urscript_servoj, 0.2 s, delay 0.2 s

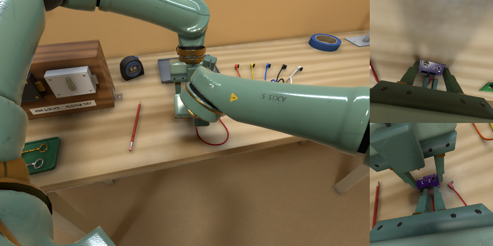R joints 117 -23 -108 72 -127 59 -130, 525 271 19, 45 43 -78, 69 -73 0, 13. L joints -44 133 43 89 153 -85 94, 548 302 14, -20 -20 -96, 71 -71 0, 59. Torso joints 154. Camera 217 51 383, 52 44 -73, 64 -77 0
servoj([2.0394, -0.3965, -1.8865, 1.2505, -2.2188, 1.0260, -2.2732]) # right
rq_move(225) # right
servoj([-0.7596, 2.3267, 0.7582, 1.5540, 2.6616, -1.4840, 1.6346]) # left
rq_move(117) # left
set_torso([0.154])

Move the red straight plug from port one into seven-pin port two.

servoj([2.0331, -0.4036, -1.8874, 1.2265, -2.2204, 1.0131, -2.2826]) # right
rq_move(255) # right
servoj([-0.7669, 2.3239, 0.7620, 1.5655, 2.6778, -1.4813, 1.6284]) # left
rq_move(141) # left
